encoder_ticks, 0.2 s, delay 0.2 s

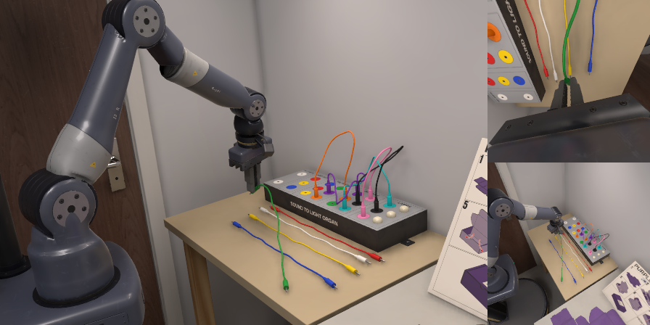R joints -18 41 83 13 51 79, 523 189 102, 4 19 -98, -93 -36 -11, 9. Torso joints 535. Base. Camera 61 -956 554, 34 89 -30, 91 -39 -11
1845,2512,2997,2192,2627,2944,9,535,0,0,2048

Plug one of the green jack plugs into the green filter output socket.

1776,2599,2804,1834,2722,3106,0,535,0,0,2048
